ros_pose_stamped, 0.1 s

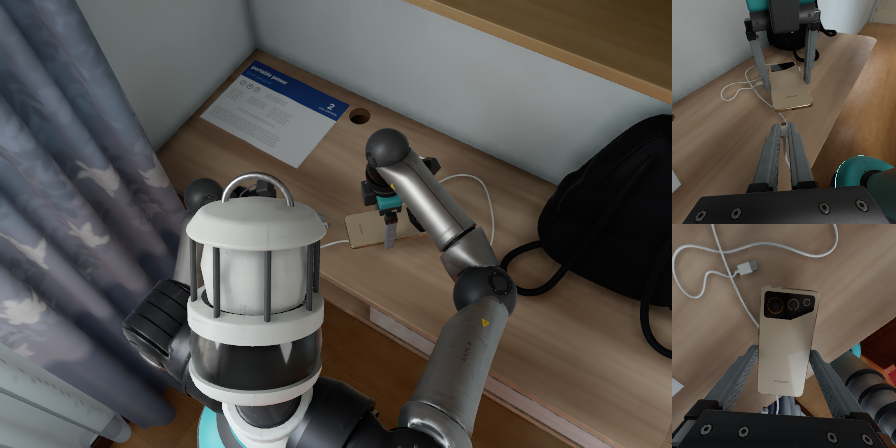R 424 84 85, -2 -1 -100, -72 -70 2, 74. L 356 189 92, 51 -65 -56, -78 -62 0, 10. Camera -70 -190 1073, 39 31 -87, 55 -84 -5
right_pose: {position: {x: 0.4238, y: 0.0845, z: 0.0855}, orientation: {x: 0.921, y: -0.390, z: -0.007, w: 0.007}}
right_gripper: {position: 0.0740}
left_pose: {position: {x: 0.3563, y: 0.1890, z: 0.0924}, orientation: {x: 0.797, y: -0.383, z: 0.420, w: 0.204}}
left_gripper: {position: 0.0103}

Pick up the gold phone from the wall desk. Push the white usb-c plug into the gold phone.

right_pose: {position: {x: 0.4237, y: 0.0854, z: 0.0885}, orientation: {x: 0.905, y: -0.426, z: -0.007, w: 0.006}}
right_gripper: {position: 0.0642}
left_pose: {position: {x: 0.3585, y: 0.1813, z: 0.0934}, orientation: {x: 0.794, y: -0.390, z: 0.419, w: 0.205}}
left_gripper: {position: 0.0002}
